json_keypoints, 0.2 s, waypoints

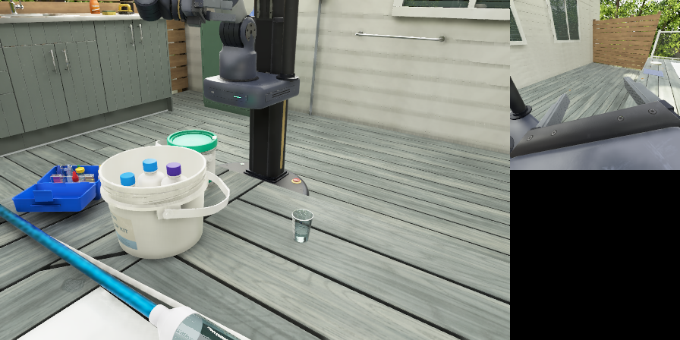R 348 197 502, -54 84 -7, 79 54 30, 105. Camera 1178 876 527, -74 -52 -43, -58 81 2
{"arm": {"points": [412.9, 96.1, 510.5, 298.4, 163.1, 483.7, 397.3, 230.2, 520.6]}}

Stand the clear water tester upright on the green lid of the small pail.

{"arm": {"points": [433.8, 86.0, 512.0, 345.0, 159.5, 464.6, 389.4, 200.9, 493.0]}}
